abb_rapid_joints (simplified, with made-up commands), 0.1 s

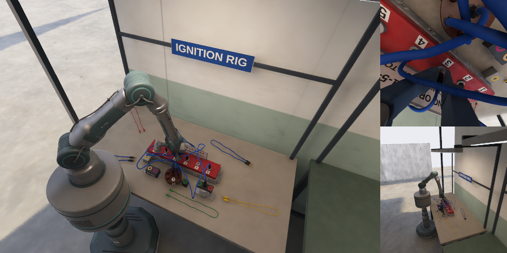R joints 66 46 120 71 21 -138, 300 -401 121, 35 4 -93, -6 100 2, 12. Torso joints 330. Base. Camera -488 -532 1179, 70 4 -71, 7 -100 2
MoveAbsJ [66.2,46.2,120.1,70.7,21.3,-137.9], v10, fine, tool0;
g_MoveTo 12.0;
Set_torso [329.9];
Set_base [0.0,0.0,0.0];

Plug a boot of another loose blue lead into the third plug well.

MoveAbsJ [66.2,46.6,120.0,71.5,21.2,-138.7], v40, fine, tool0;
g_MoveTo 0.1;
Set_base [0.3,0.1,0.0];
